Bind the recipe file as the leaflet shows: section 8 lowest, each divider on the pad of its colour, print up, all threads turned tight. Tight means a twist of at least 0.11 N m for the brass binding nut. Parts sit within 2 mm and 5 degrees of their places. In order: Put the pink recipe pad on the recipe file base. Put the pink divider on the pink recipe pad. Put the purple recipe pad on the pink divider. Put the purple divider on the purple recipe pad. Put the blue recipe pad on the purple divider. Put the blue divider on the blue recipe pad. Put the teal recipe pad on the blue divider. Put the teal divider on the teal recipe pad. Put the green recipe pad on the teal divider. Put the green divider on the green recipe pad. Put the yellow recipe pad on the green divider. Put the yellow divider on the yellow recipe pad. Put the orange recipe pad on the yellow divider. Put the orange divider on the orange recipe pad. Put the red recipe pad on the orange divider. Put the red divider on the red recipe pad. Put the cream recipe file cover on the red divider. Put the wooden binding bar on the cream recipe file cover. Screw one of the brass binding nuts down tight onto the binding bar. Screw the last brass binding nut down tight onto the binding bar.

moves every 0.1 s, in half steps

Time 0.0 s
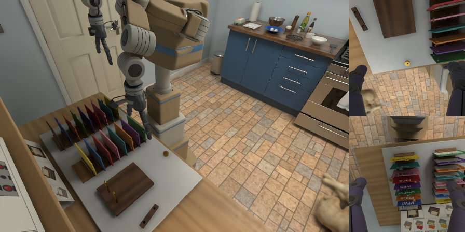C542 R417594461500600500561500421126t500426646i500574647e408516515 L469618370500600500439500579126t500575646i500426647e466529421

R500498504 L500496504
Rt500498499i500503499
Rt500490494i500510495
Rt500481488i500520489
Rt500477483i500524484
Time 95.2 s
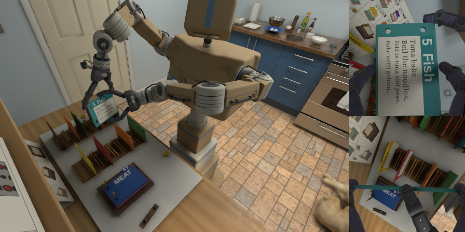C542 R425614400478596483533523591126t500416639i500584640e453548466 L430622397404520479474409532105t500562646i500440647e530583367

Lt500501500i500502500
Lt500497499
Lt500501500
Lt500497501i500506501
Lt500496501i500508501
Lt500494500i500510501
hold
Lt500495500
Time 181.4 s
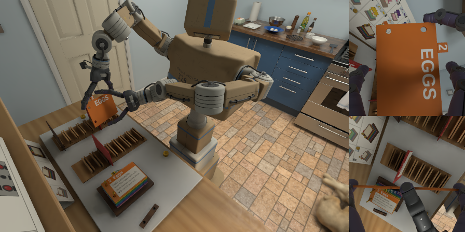C542 R424614400478596484534523591126t500415639i500582641e452549465 L429623397405522479472410534126t500572646i500428647e530584367

R503498503
hold
hold
L504496500501500503500t500487500i500512500
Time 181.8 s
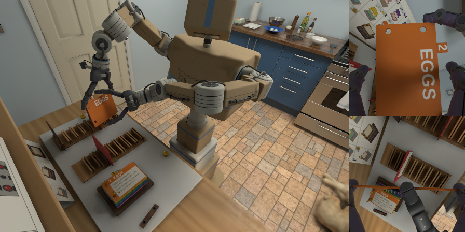C542 R424614400478596484534523591126t500415639i500582641e452549465 L429623397405522479472410534126t500572646i500428647e530584367

hold
Lt500490499i500511499
Lt500502500i500501500
Lt500498501i500506501
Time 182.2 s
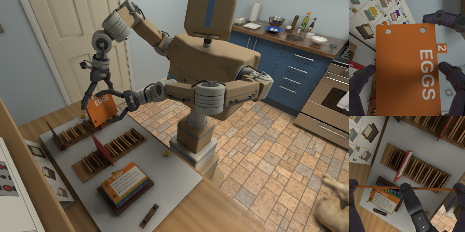C542 R424614400478596484534523591126t500415639i500582641e452549465 L429623396404521480473410533102t500560646i500441647e530583367

Lt500496501i500507501
Li500508501
Lt500495500i500508501
Lt500495500
Li500508500
Lt500495500i500509500
hold
Li500508501
Lt500496501i500506501
Rt500504502i500494503
Rt500501501i500498501 Lt500495501i500508501
R503496503t500499499i500501499 Lt500494500i500510500
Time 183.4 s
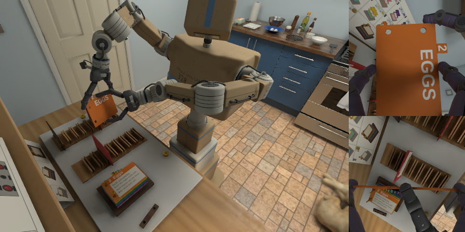C542 R424614400478596484534523591126t500415639i500583640e452549465 L429623396404521479473410533098t500558647i500443647e530583367

Rt500497498i500503498
R503494503t500496497i500504497
Ri500503498 Lt500493501i500508501
R501492503i500503498
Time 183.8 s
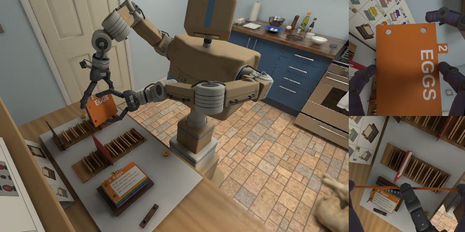C542 R424614400478596484534523591126t500411636i500587638e452549466 L429623396404521480473410533098t500558646i500444646e530583367

R499478508t500498498i500503498
R496462516i500503498e517482505 L505498498
R494462526t500498499e513478516 L512504481499502493500
R494476530501498503500i500502499 L520512461493504484500i500511501
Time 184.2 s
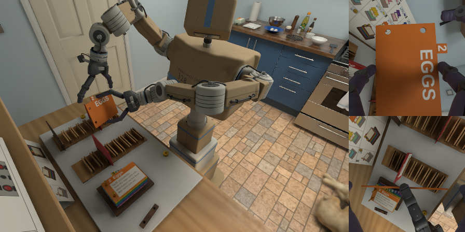C542 R423608403478596484534523591126t500409635i500590636e455545468 L430623395405523480471410534098t500557646i500443646e531583366

R501506513501486507500 L532526433489506474500
R509532489503472514500 L541534411486506466500
R507546473504462521500 L549540397484508461500
R501546466505456524500 L550542393482508458500
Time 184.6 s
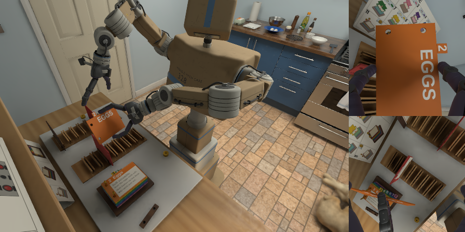C542 R422613402472594481515524596126t500408635i500591635e452545470 L438631377411542481454423544098t500558646i500443647e541579357

R496546466505454526500 L550546393481508456500e540476475
R494546467505454526500 L549546397480508453500e526476489
R494546467505452526500e484528481 L542544407479510450500
R494546467503452525500e480532481 L537544420476510447500
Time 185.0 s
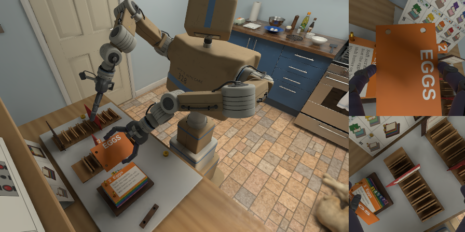C542 R421623394462589474478518596126t500408635i500591635e451549466 L448642355428566479436448557098t500558646i500443647e547574354

R492546467503454525500e474536483 L527542440474510446500
R491546468503454525500e477538482 L519540458476510447500
R493544474504458523500e483534484 L512532475479508450500
R495548474502460520500e481538484 L511530483479506455500
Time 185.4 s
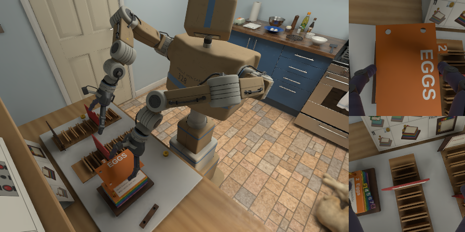C542 R419634386458583464445509583126t500408635i500591635e447556463 L453652344455585471428485568098t500558646i500444647e536573364

R498550480501468518500e471548486 L507524492486504471500
R497552486501478513500e469554487 L505524498493502486500
R500556489501484509500e473556487 L506524500e484530507
R501556492500490506500e475558488 L504520500e490530498
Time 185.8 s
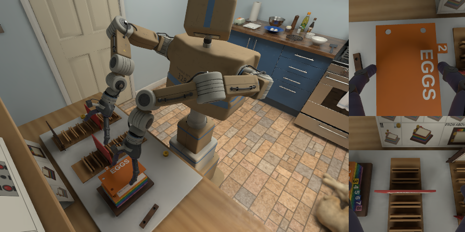C542 R418645382457579457430501572126t500408635i500591635e441565461 L454658343467588466428500570098t500558646i500444647e529577371

R503550497e480550490 L504518502500500500500
R502540501499498502500 L504514502
R503522503
hold
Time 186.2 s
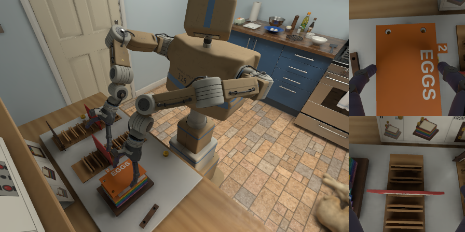C542 R418654381457579456428500570126t500408635i500591635e439572459 L454661343467588466428500570098t500558646i500444647e529580370

hold
L504498502
hold
hold
R501496503
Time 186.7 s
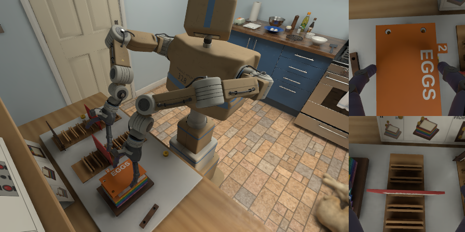C542 R418654382457579456429500570126t500408635i500591635e438573459 L454661343467588466428500570098t500558646i500444647e529580370

hold
R502496501
R502496501
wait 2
R503510503 L504498502
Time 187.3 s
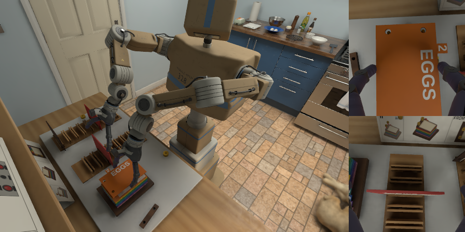C542 R418654381457579456428500570126t500408635i500591635e438572459 L454661343467588466428500570098t500558646i500444647e529580370

R504524502 L503502503
R502536501 L503508503
R502538501 L504510502
R504534502 L504512502
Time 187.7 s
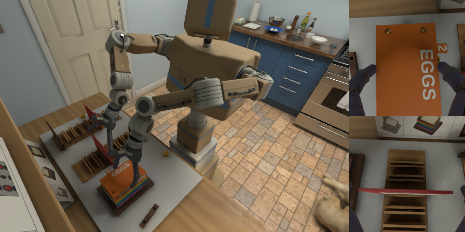C542 R418662381457579456429500570126t500408635i500591635e438577458 L454663343467588466428500570098t500558646i500444647e529581370

R504526502 L504514502
R504514502
L504500502
hold
hold
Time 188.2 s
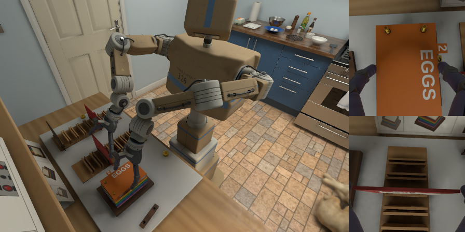C542 R418666381457579456429500570126t500408635i500591635e438580457 L454665343467588466428500570098t500558646i500444647e528583370

Rt500512508i500489508 L504506502
L504514502
Rt500501501i500499501 L504516502
Rt500502500i500495502 L504514502
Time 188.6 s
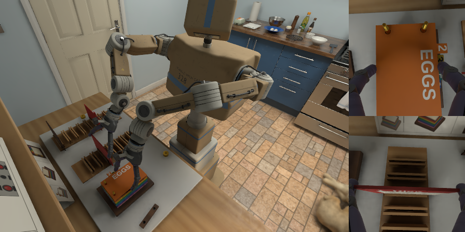C542 R418665381457579456429500570126t500415640i500587639e438580457 L454668343467588466428500570098t500558646i500444647e528585370

Rt500506502i500489504 L504508502
hold
Rt500506503i500491504
hold
hold
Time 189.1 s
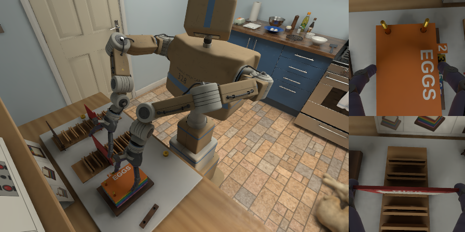C542 R418665381457579456429500570126t500416639i500584640e438580457 L454670343467588466428500570098t500558646i500444647e528586370

R504482502 Lt500497500i500505500
R504468502 L504496502t500501500i500500501
R501458503 Lt500502500i500498500
R501452503 L503492503t500504500i500496500
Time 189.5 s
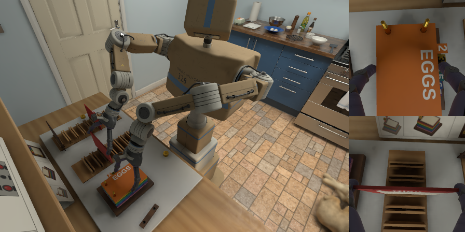C542 R418659382457578456428500570126t500416640i500584640e438576458 L454669343467588466428500570101t500560646i500442647e528585370

R504438502 L503476503t500510500i500490500
R504422502 L503452503501500503500i500487500
R501404503 L504422512504498510500t500508500
R502398505501504498500 L503406525510494519500
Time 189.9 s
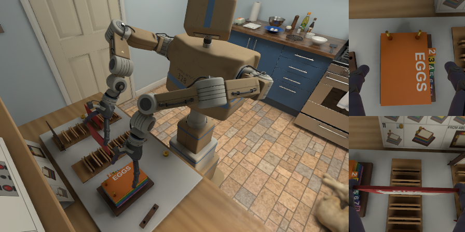C542 R418642382457578456429500570126t500416640i500584640e439567462 L454658345463587467428495569126t500571646i500429647e531579368

R508404512498518488500 L500406537515492532500
R512418518497532481500 L498416547519492544500
R512440524496542477500 L496426552523492550500
R513460527495548474500 L495434554523490550500
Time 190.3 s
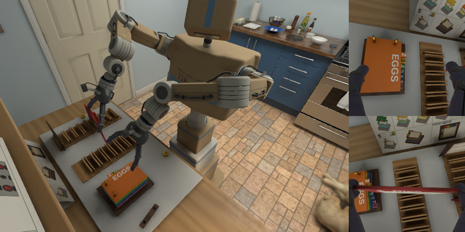C542 R420627386458583464448511585126t500416640i500584640e443559464 L452641354439575475430463562126t500572646i500428647e543570358

R512470529495550474500e523484490 L494438556523490550500
R511470531495548474500e529478492 L494440558523492550500
R511468531495548474500e530476495 L491444563523492550500
R511468531495548474500e523482496 L488448573521490550500
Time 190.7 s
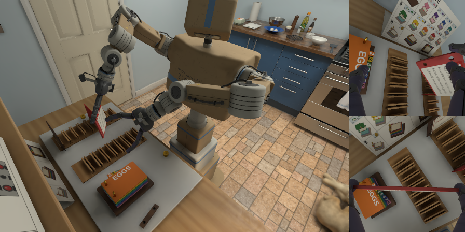C542 R422621392464590474485521597126t500416640i500584640e448554464 L450628367417551480446431549126t500572646i500428647e552572351

R511470531495546474500e520484498 L481460589519490549500
R509472532495546474500e520484499 L474474606519492544500
R508472529496542477500t500506503i500493503e518486499 L469490613517494537500
R507474525496538479500e515488500 L466500611513494531500
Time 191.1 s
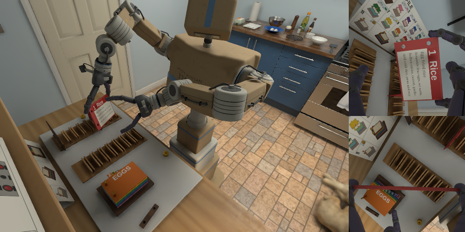C542 R424616398473595481521524595126t500416640i500584640e451550465 L443623388406527480467413536126t500572646i500429647e542579356

R507482520498528484500e511494500 L463498586508496523500
R507488516499518491500e507496499 L458492554504498512500
R506492507500508496500e504500495 L463492522
L467496506501500503500
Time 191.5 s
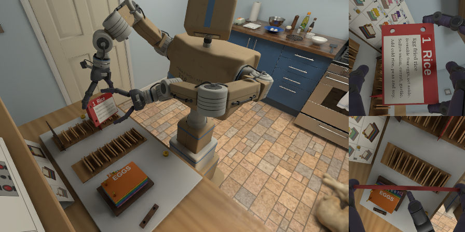C542 R425614400478596483533524591126t500417640i500584639e453548466 L434622398404520479474409533126t500572646i500429647e532584365

L473500498
L478502495
L488500497
hold
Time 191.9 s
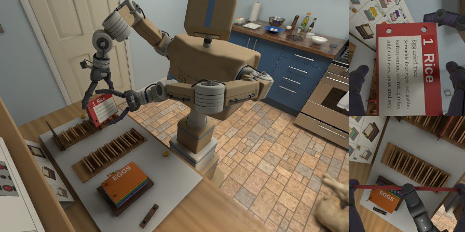C542 R425614400478596483533523591126t500417640i500584639e453548466 L430623397404520479474409532126t500572646i500429647e530583367

hold
hold
Lt500488500i500512500
hold
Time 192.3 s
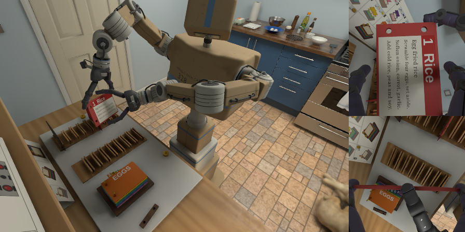C542 R425614400478596483533523591126t500417640i500584639e453548466 L430623397404520479474409532113t500565647i500435647e530583367

Lt500489499i500511499
Lt500502500i500501500
Lt500499501i500505501
Lt500496501i500507501
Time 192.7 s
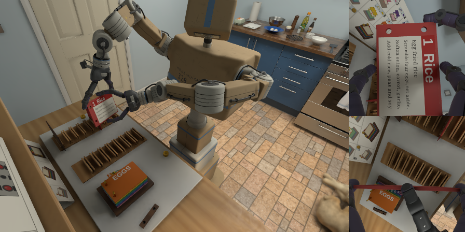C542 R425614400478596483533523591126t500417640i500584639e453548466 L430623397404520479474409533102t500561647i500443647e530583367

hold
Lt500495500i500507500
Lt500494500i500508500
hold
Lt500493500i500509500
Lt500494501i500507501
Lt500496501i500505501
Lt500497500i500504500
Rt500505503i500491505 Lt500498500i500503500
hold
Lt500498500i500502500
hold
Lt500499500i500502500
Li500501500
hold
Lt500496501i500507501
Lt500494501i500510501
Lt500493501i500511501
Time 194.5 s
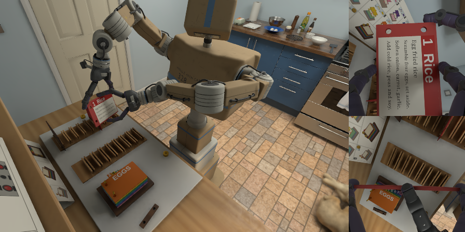C542 R425614400478596483533523591126t500416640i500585640e453548466 L430623397404520479474409533098t500558646i500444647e530583367

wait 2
Rt500502501i500495502
R503496503t500501500i500500501
Rt500498498i500502498
R501496503t500496497i500504497
R501494503t500495497i500504497
R503492503t500495497
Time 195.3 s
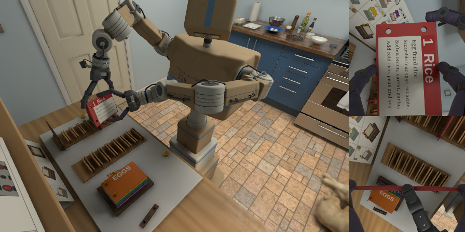C542 R424613400478596483533524591126t500412637i500589637e453548466 L430623397404520479474409533098t500558646i500444647e530583367

R501478509
R496464516t500498498i500501499 L504498500498500499500
R495466528499500502500t500498499i500501499 L511504483496502494500
R493480538500496504500 L520514461493504484500
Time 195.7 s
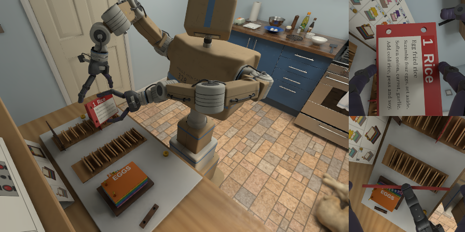C542 R423608403477596483533524591126t500409635i500591636e454545469 L430623395404521480473410534098t500558646i500444647e531582366

R483508543503482510500 L532526431489506474500
R474534543504468517500 L541536409486506466500
R467544545505462519500 L547540396484508461500
R460542544504462521500 L547542396482508458500
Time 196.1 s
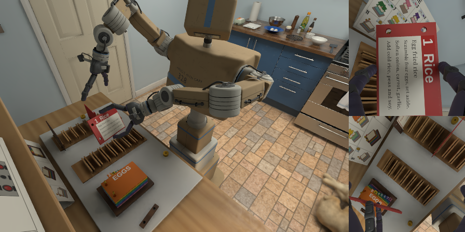C542 R417613412471594480512524596126t500408635i500591635e445544480 L438631378411541481455422544098t500558646i500444647e541578357

R458540545506460522500 L548544392482508454500
R457542547506458522500 L547546394481510451500
R457542547504458523500e451530556 L543544405480510449500
R457540547504460523500e445544560 L535546419479510446500
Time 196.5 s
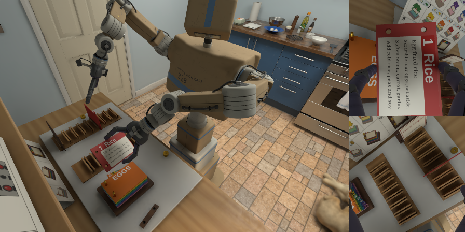C542 R407623421463589473478520596126t500408635i500591635e435548493 L448643355428566479436448557098t500558646i500444647e547574353

R455540547504460521500e450550560 L526542441477510445500
R455542547504460521500e454554561 L518536460476510447500
R457544547504460521500e454566565 L516532472477508450500
R460542544504462521500e458574567 L512528481481508456500
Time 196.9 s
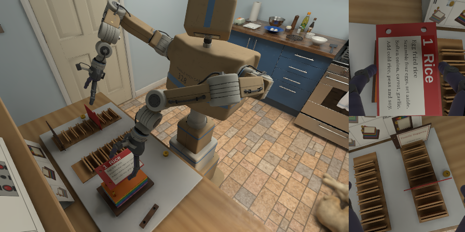C542 R397632430459584464449511585126t500408635i500591635e425559507 L453652344456585471428485568098t500559646i500444647e536573364

R464548540504466521500e469568561 L508526490488506471500
R470554531504472517500e475566550 L506524496493502484500e466534530
R480562522502478512500e479568535 L507526499
R488566514501486509500 L506522500
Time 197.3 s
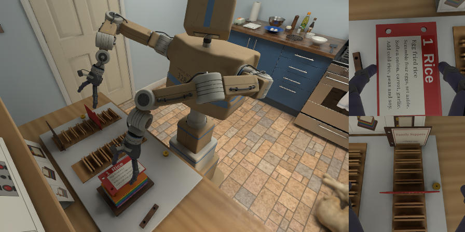C542 R390644437458580457431502572126t500408635i500591635e419574519 L454658343468589468429500570098t500559646i500444647e529578371

R496558509 L504516500
R502542505499498502500 L504512500
R504522502 L504508502
hold
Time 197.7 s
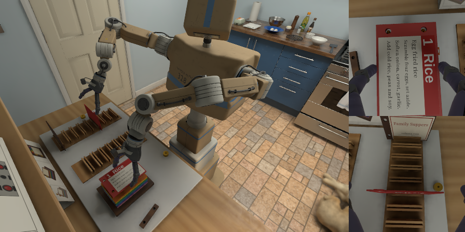C542 R389654438457579456429500570126t500408635i500591635e418580520 L454661343468589467428500570098t500559646i500444647e529580370

hold
hold
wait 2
R505496498
hold
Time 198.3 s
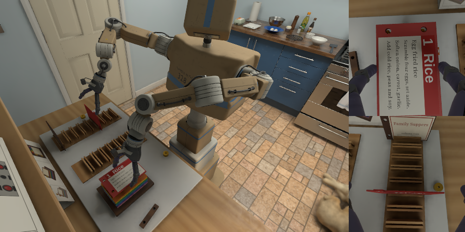C542 R389654438457579456429500570126t500408635i500591635e418580520 L454661343468589467428500570098t500559646i500444647e529580370

hold
hold
L506498500498500499500
hold
hold
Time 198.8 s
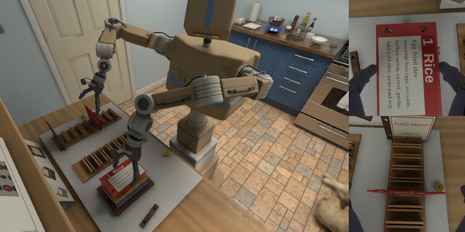C542 R389654438457579456429500570126t500408635i500591635e418580520 L454662343469589467428501570098t500559646i500444647e528580371

hold
hold
hold
L506498500
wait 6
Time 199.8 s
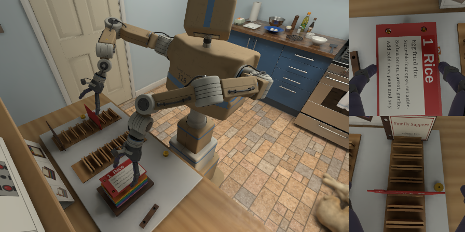C542 R389654437457579456429500570126t500408635i500591635e418580520 L454662343469589467428501570098t500559646i500444647e529580370

R504508502 L504498500
R504522500 L504502500
R504536500e493532495 L504506502e493518501
R503540499 L504508502e494522500
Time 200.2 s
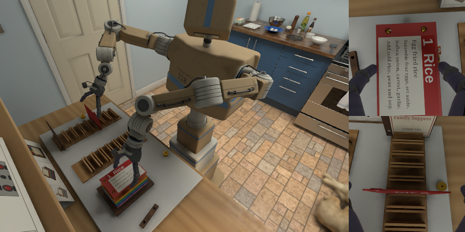C542 R389661437457579456429500570126t500408635i500591635e417583519 L454663343469589467428501570098t500559646i500444647e528581370

R502536501 L504510500
R504526502499498502500 L504510500
R506512502
L506500502
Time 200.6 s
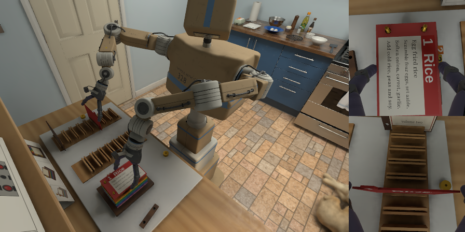C542 R389666438457579456428500570126t500408635i500591635e416587519 L454665343469589467428501570098t500559646i500444647e528584370

R504496500500500500500
R503496499
hold
Rt500508505i500494504 L504498500
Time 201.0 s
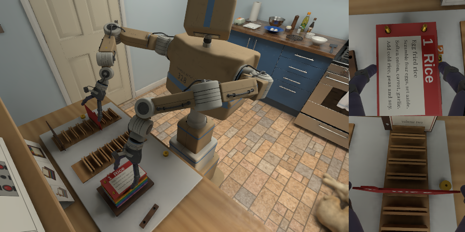C542 R389666437457579456428500570126t500408635i500591635e416587519 L454665343469589467428501570098t500559646i500444647e528583370

R505496498t500503502i500498501 L504504502
R506496496t500505503i500494504 L504510502
Rt500504503i500491506 L504514500
L504512500
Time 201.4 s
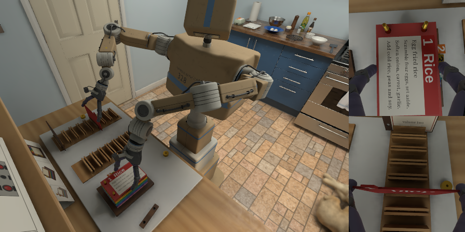C542 R389666437457579456428500570126t500414639i500585640e416587518 L454668343469589467428501570098t500559646i500444647e528585370

Rt500499499i500501499
Rt500502501i500498501 L506500500
Rt500506503i500492503
Rt500507504i500490505
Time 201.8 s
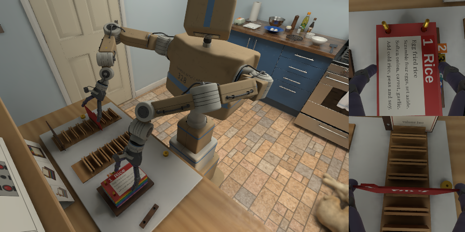C542 R389666437457579456428500570126t500415640i500584640e416587518 L454669343469589467428501570098t500559646i500444647e528586370

Rt500507504i500490505 L504496502
Rt500506503
hold
Ri500490504
R502494501t500506503 Lt500495501i500508501
R504482502 Lt500498500i500503500
R504466500 Lt500501500i500499500
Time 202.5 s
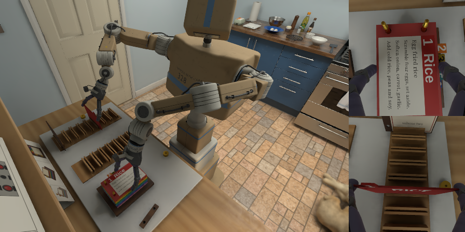C542 R389664437457579456428500570126t500416640i500583640e416586519 L454669343469589467428501570099t500559646i500444647e528586370

R504456500 L506494500t500503500i500497500
R503448499 L506492500t500505500i500495500
R503432499 L504476502t500513500i500485500
R503414499 L503456503501500503500t500508500i500487500
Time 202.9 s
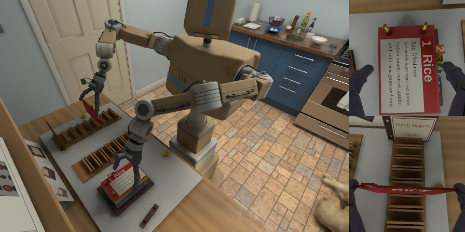C542 R389651437457578455428500570126t500416640i500583640e417582520 L454665343469589467428501570120t500569646i500433647e528585370

R504398500 L503426514504498512500t500505500i500492500
R508388497501502498500 L503406525510494523500i500499500
R519392484500514494500e516436466 L500408537516492535500
R533404466499526487500e519428437 L496418546519492544500
